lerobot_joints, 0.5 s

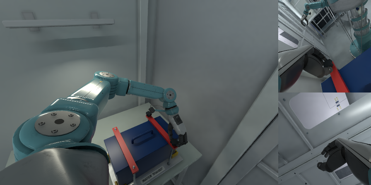R joints -12 30 23 132 16 -57 5, 433 -443 1027, 43 -31 -85, 89 -1 46, 30, tips 15 24 124, 21 69 125, 4 69 125. L joints 75 62 -90 89 120 -60 -79, 436 287 948, 0 -1 -100, 2 100 -1, 25, tips 22 -30 124, 20 -74 125, 3 -67 124. Torso joints 382. Base. Head 57 33. Camera 93 75 1459, 46 70 -54, 84 -54 0
{"right_j1.pos": -12.2, "right_j2.pos": 30.0, "right_j3.pos": 22.8, "right_j4.pos": 131.6, "right_j5.pos": 15.6, "right_j6.pos": -57.1, "right_j7.pos": 5.4, "right_grip.pos": 31, "right_thumb_x.pos": 14.9, "right_thumb_y.pos": 24.4, "right_thumb_z.pos": 124.1, "right_index_x.pos": 21.5, "right_index_y.pos": 69.0, "right_index_z.pos": 125.2, "right_middle_x.pos": 4.2, "right_middle_y.pos": 69.1, "right_middle_z.pos": 125.4, "left_j1.pos": 75.2, "left_j2.pos": 61.8, "left_j3.pos": -89.8, "left_j4.pos": 88.6, "left_j5.pos": 119.6, "left_j6.pos": -60.4, "left_j7.pos": -78.8, "left_grip.pos": 26, "left_thumb_x.pos": 21.5, "left_thumb_y.pos": -30.5, "left_thumb_z.pos": 123.9, "left_index_x.pos": 19.9, "left_index_y.pos": -73.7, "left_index_z.pos": 125.4, "left_middle_x.pos": 3.3, "left_middle_y.pos": -66.9, "left_middle_z.pos": 124.5, "t1.pos": 381.9, "forward.pos": 0.0, "left.pos": 0.0, "turn_left.pos": 0.0, "pan.pos": 57.0, "tilt.pos": 32.9}

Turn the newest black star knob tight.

{"right_j1.pos": -12.4, "right_j2.pos": 30.0, "right_j3.pos": 22.9, "right_j4.pos": 131.6, "right_j5.pos": 15.6, "right_j6.pos": -56.9, "right_j7.pos": 5.3, "right_grip.pos": 31, "right_thumb_x.pos": 15.0, "right_thumb_y.pos": 23.9, "right_thumb_z.pos": 123.9, "right_index_x.pos": 21.4, "right_index_y.pos": 69.0, "right_index_z.pos": 125.1, "right_middle_x.pos": 4.7, "right_middle_y.pos": 68.4, "right_middle_z.pos": 125.4, "left_j1.pos": 77.5, "left_j2.pos": 55.3, "left_j3.pos": -91.1, "left_j4.pos": 81.1, "left_j5.pos": 121.3, "left_j6.pos": -72.5, "left_j7.pos": -93.7, "left_grip.pos": 10, "left_thumb_x.pos": 7.5, "left_thumb_y.pos": -58.4, "left_thumb_z.pos": 111.9, "left_index_x.pos": 20.5, "left_index_y.pos": -51.4, "left_index_z.pos": 119.4, "left_middle_x.pos": 5.0, "left_middle_y.pos": -60.8, "left_middle_z.pos": 122.3, "t1.pos": 382.2, "forward.pos": 0.0, "left.pos": 0.0, "turn_left.pos": 0.0, "pan.pos": 57.0, "tilt.pos": 33.0}
